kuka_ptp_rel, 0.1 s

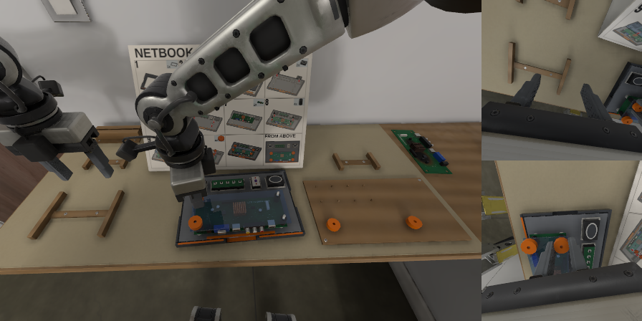R joints 123 -14 -121 93 -52 55 157, 327 109 918, 0 0 -100, 95 33 0, 23. L joints 127 79 -122 124 -82 89 52, 339 326 964, 0 0 -100, 15 -99 0, 70. Torso joints 382. Base. Head 4 47. Camera 120 5 1255, 68 4 -73, 7 -100 0

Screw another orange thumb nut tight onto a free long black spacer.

R: PTP_REL {A1 -0.45, A2 0.19, A3 0.09, A4 -0.44, A5 0.30, A6 0.46, A7 -0.58}
R: GRIP(38.5)
L: PTP_REL {A1 -0.05, A2 -0.10, A3 -0.01, A4 -0.10, A5 0.02, A6 -0.05, A7 -0.01}
